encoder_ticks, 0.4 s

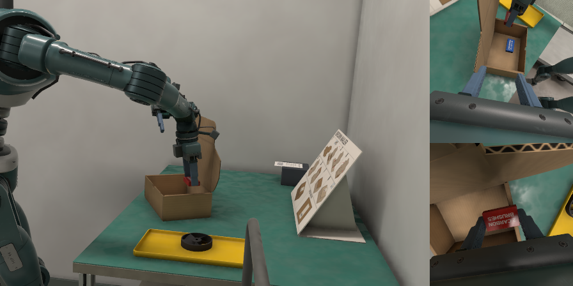R joints 76 38 -98 86 72 -68 61, 526 -200 883, 14 -2 -99, -13 -99 0, 59. L joints 79 29 -91 61 129 -65 -78, 566 76 992, -9 -70 -71, -99 11 1, 55. Torso joints 473. Base. Camera -43 -1393 1251, 47 86 -19, 88 -46 6
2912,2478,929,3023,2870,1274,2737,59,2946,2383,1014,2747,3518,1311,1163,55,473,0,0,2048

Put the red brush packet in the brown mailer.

2851,2345,916,2869,2849,1329,2722,53,2947,2383,1014,2749,3518,1311,1165,55,471,0,0,2048
